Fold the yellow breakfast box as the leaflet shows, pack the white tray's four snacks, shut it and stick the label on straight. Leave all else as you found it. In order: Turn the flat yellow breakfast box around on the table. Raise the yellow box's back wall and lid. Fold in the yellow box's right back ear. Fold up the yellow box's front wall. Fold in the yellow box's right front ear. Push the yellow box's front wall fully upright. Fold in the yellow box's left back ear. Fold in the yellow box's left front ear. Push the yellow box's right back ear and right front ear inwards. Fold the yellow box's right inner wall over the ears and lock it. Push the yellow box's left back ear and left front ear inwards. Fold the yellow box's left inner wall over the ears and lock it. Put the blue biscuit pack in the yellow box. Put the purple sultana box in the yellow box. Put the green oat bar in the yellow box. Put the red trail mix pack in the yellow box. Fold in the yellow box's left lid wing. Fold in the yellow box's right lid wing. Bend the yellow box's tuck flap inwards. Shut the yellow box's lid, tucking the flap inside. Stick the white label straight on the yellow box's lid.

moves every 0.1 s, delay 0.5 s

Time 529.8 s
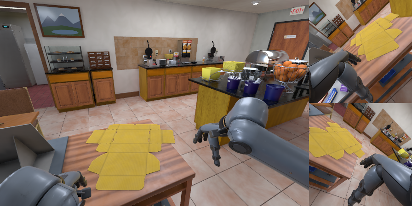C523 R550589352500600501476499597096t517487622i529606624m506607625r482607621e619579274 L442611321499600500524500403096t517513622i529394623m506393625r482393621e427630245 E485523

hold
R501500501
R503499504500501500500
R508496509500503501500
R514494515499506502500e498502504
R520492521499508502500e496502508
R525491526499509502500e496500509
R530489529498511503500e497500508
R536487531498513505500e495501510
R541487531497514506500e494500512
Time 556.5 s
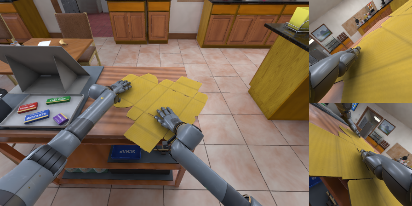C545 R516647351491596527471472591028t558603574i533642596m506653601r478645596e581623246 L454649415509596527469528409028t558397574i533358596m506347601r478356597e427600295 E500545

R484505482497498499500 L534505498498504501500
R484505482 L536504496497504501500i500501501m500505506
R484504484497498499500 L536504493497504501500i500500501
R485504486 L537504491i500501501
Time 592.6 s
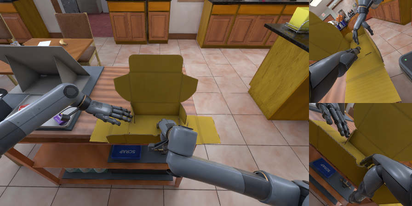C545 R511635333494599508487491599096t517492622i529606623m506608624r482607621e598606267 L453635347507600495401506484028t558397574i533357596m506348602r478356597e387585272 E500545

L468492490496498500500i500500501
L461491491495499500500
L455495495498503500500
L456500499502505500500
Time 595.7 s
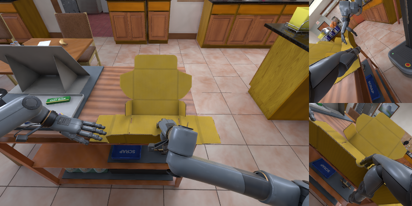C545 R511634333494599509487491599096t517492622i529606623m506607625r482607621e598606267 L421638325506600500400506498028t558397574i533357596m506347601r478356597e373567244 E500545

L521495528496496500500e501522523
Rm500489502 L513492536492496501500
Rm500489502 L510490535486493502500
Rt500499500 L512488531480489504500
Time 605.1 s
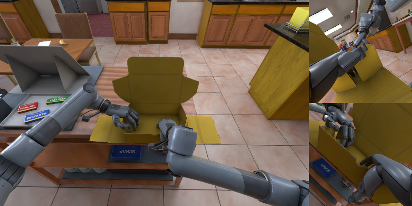C545 R511634333494599509487491599096t517489622i529606623m506608624r482607621e598606268 L474637346542587475411545506000t574415567i525435625m506435624r486434621e402596283 E500545

Rm500487502 Lt491492501r500501498
Lt499494500m500500499r500500499
Lt510498499r500500501
Lt521505497
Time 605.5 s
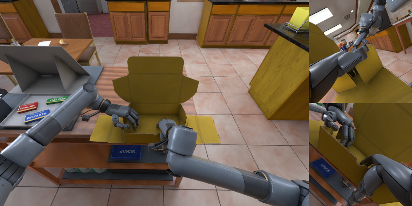C545 R511634333494599509487491599096t517487622i529606623m506608624r482607621e598606268 L474637346542587475411544506000t570416567i525435625m506435625r486434622e402596283 E500545

hold
Rm500486502 Lt506510501m500500501
Lt500511503
hold
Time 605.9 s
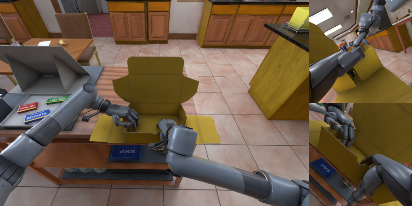C545 R511634333494599509487491599096t517487622i529606623m506608624r482607621e598606268 L474637346542587476411545506000t561409568i525435625m506434624r486435620e402596283 E500545

Lt500507504
hold
Lt501502502
Lt502500499
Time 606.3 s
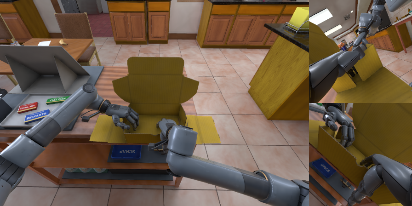C545 R511634333494599509487491599096t517487622i529606623m506608624r482607621e598606268 L474637346542587476411545506000t580413566i525435625m506434624r486434621e402596283 E500545

R501506499 Lt502498496
R501502498 Lt502497494
R502492498 Lt501497494
R502480498m500489502 Lr500500499
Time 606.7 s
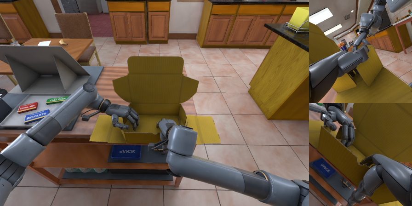C545 R511634333494599508487491599096t517487622i529606623m506607624r482607621e598606268 L474637346542587474410544505000t577421568i525435625m506434625r486434621e402596283 E500545

R503468500498496500500m500502500 Lt500502499m500501500
R505463502498489500500m500510499e510482512 Lt500507503
R507464505497481499500m500512498e516475512 Lt500508504m500502500
R508464508496473499500 Lt500507505r500500501
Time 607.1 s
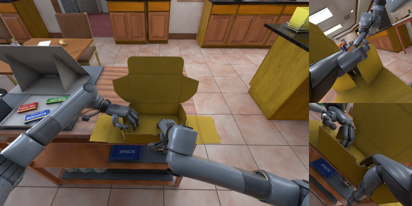C545 R511633332495600507487493599096t517487622i529606623m506602625r482607621e598606268 L474637346542587475411544506000t579419563i525435625m506434625r486434621e402596283 E500545

R513470509498468499500m500504499 Lt499505506m500503499
R523478510501466500500 Lt499504506
R534487509503466502500
R542494508505468503500 Lt499502502m500499500
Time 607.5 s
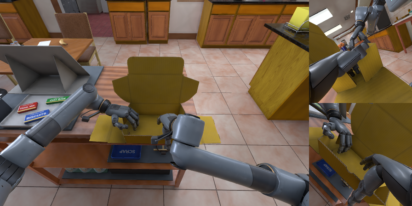C545 R513620332494600503476496597096t517487622i529606623m506601626r482607621e602599272 L474637346542587476411545506000t579421562i525435625m506434625r486434620e402596282 E500545

R546500506506474505500 Lt500500499m500498501
R549505502506483506500e521485458 L501510499500500499500t501498497
R550509498505490507500 Lt501497495
R551511496504494508500 Lt501497494
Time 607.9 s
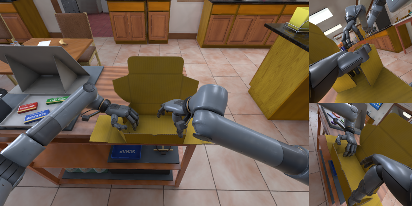C545 R519609334496600500439498580096t517487622i529606623m506607625r482607621e611589271 L474637346542587475411544506000t579426565i525435625m506436624r486434621e402596283 E500545

R545510497504496508500 Lm500499500
R534508498503497506500 Lt500500499m500498501r500500499
R520506499501498503500 Lt500502504m500497501
Lt499503507m500497502r500499500
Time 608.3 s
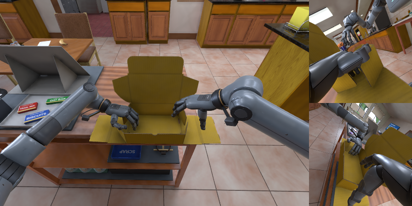C545 R538608336489599506415488550096t517487622i529606623m506607625r482607621e622579256 L474637346542587474411544506000t579426564i525435625m506435625r486434621e402596283 E500545

Lt499503507m500496502
hold
L501508499t500500501m500502499
Lr500501500
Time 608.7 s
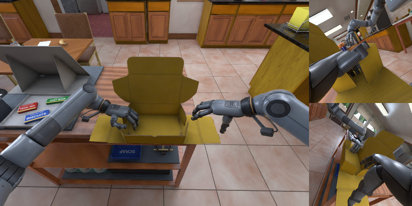C545 R556611334477597512413475543096t517487622i529606623m506607625r482607621e624579240 L474637346542587476411545506000t580423558i525435625m506435624r486435621e402596282 E500545

hold
hold
Ri500498501
Rt511507502i500503499m500502500 Lt499501502
